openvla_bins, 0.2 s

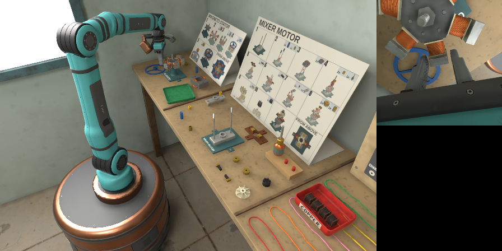R -152 -374 1607, 7 78 62, -10 63 -77, 38. Camera 802, -7 -78 -63

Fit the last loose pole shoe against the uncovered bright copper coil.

128 124 125 128 128 128 87
